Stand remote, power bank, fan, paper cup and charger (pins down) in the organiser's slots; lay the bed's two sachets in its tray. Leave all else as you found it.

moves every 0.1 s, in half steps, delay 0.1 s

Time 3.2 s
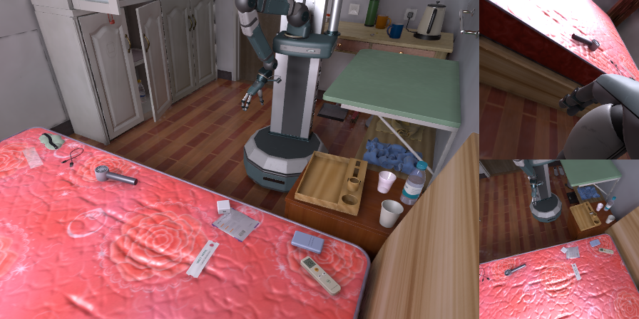C534 R523691657500600500418500443096t515488623i521606624m504606625e509560652

hold
B501500497
B505500488
B511500476
B517499464
B521499454
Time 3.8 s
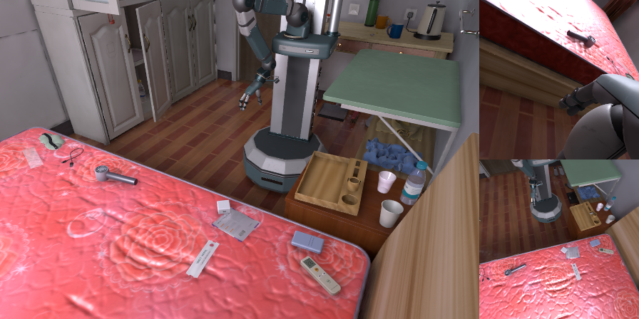C534 R519691657500600500415500447096t515488623i521606624m504606625e506560653

R498500501 B524499446
B528498438
B531498431
B533498428
B534498425
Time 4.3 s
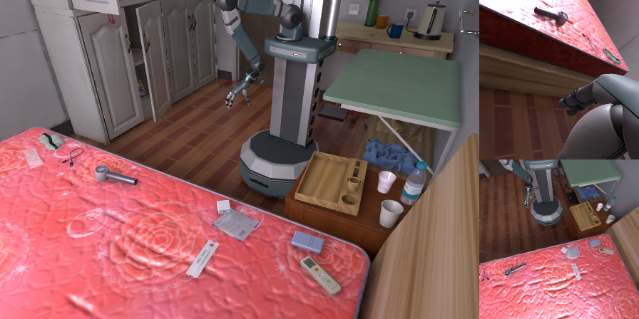C534 R500691660500600500405500468096t515488623i521606624m504606625e488560658

B535497424
B534497425
B532498430
B530498435
B527498441
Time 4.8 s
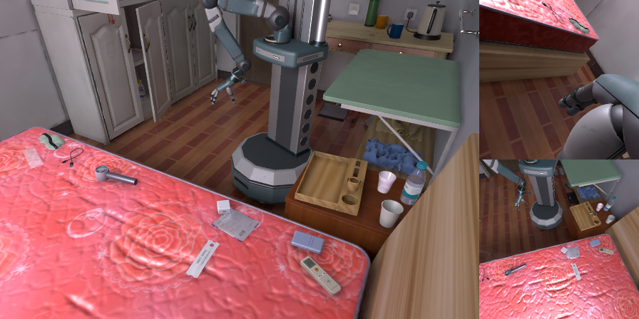C534 R479691669500600500400500496096t515488623i521606624m504606625e467560671

B523498448
B519499459
B514499470
B509499480
B504499491
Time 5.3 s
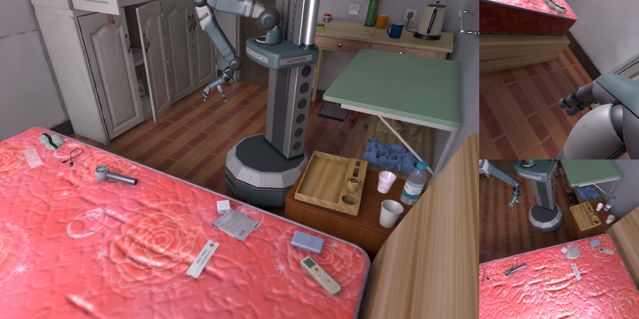C534 R469691677500600500401500513096t515488623i521606624m504606625e456560682

R502500499 B503499503
B506500514
B512500526
B518500537
R499500498 B522500547
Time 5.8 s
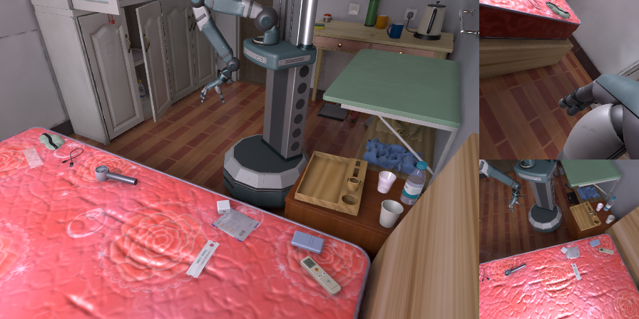C534 R465691671500600500400500508096t515488623i521606624m504606625e453561678

B526501557
B530501566
B533502572
B535502577
B536503580
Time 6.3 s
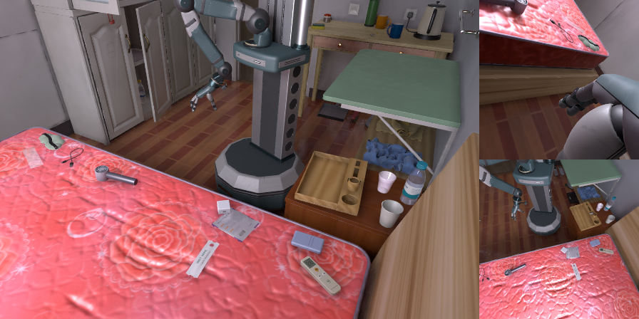C534 R456691643500600499401500486096t515488623i521606624m504606625e443560649

B537503582
B538503582
B537503579
B536503576
B534503571
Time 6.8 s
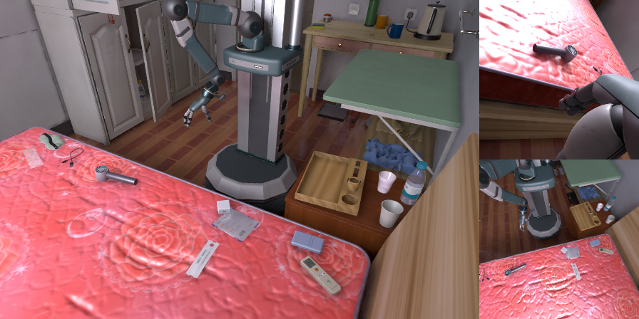C534 R453691606500600500410500457096t515488623i521606624m504606625e439560607

B530503564
B526502556
B523502545
B519502537
B513501526
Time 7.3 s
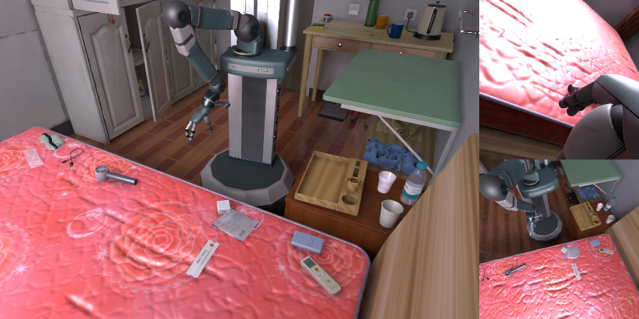C534 R459691578500600500421500438096t515488623i521606624m504606625e445560575

B508501515
hold
R500500500
hold
hold
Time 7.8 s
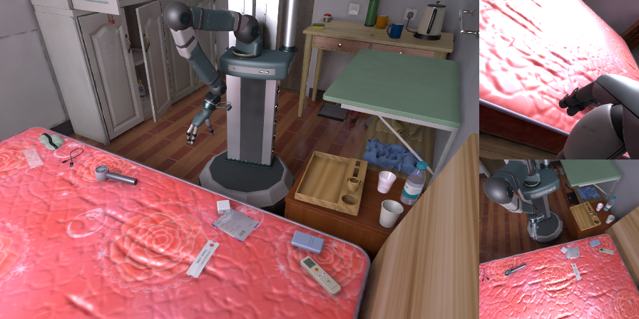C534 R461691573500600500424500435096t515488623i521606624m504606625e448560567

hold
R502494483501492502500 B500500500
R505486465501482504500
R511478450502474506500
R515474439502468509500
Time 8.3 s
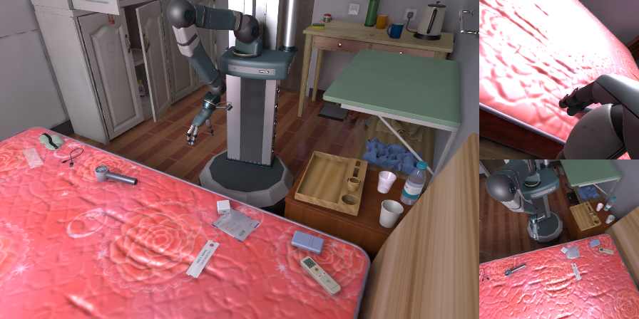C534 R461689568498600500430499429096t515488623i521606624m504606625e451558565

R522472434502466509500
R526472430502464509500t500501500i500499500
R531472429502464509500m500499500
R535472429500466510500t500501500
R539472430500466510500
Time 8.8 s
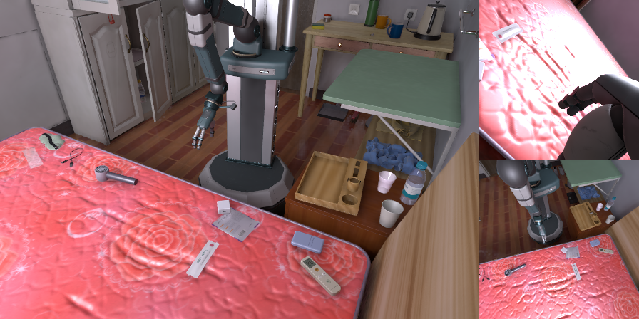C534 R467681550489599501457496410096t515489623i521604624m504606625e467546557

R546472433500466510500m500499500
R552472433500466510500
R554472434500466510500
R560472434497466510500
R565472438497464510500
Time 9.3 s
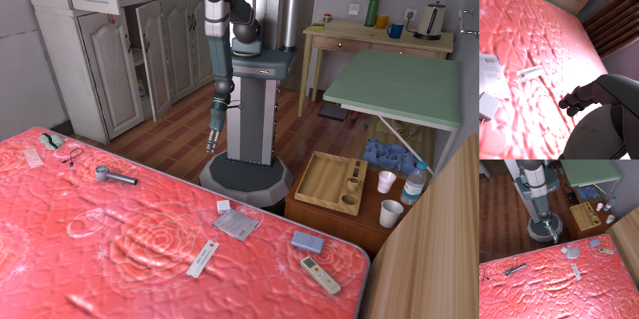C534 R480673532480598495490493401096t515489623i521605624m504605625e485536554

R569472440497464510500
R575470443497466510500i500499501m500499500
R580470446497466510500
R583472450496466511500t500501501
R587472451495466509500
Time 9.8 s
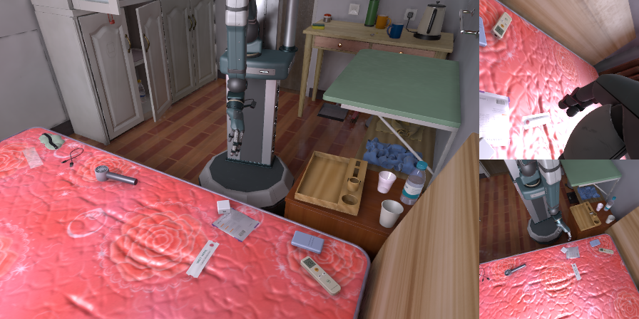C534 R499665515473595485524492403096t515489623i521604625m504604625e502529556

R592470455495466509500
R597472461495466509500
R598472466495466509500m500499500
R599472470495466509500
R603472475493468508500
